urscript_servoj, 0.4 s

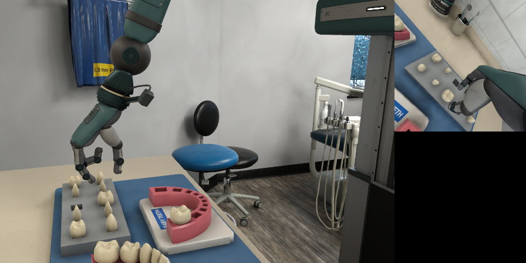R joints 8 69 88 -1 -14, 618 -69 996, -23 -11 -97, 97 6 -24, 22, tips 15 21 124, 15 73 125, 7 44 74. Torso joints 971. Base. Camera 660 630 1248, -31 -92 -24, -95 32 1
servoj([0.1344, 1.2109, 1.5366, -0.0209, -0.2369])
rq_move(196)
set_thumb([0.015, 0.021, 0.124])
set_index([0.015, 0.073, 0.125])
set_middle([0.007, 0.044, 0.074])
set_torso([0.971])
set_base([0.000, 0.000, 0.0000])

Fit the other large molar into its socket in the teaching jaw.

servoj([0.1388, 1.2525, 1.5030, -0.0379, -0.1929])
set_middle([0.006, 0.043, 0.074])
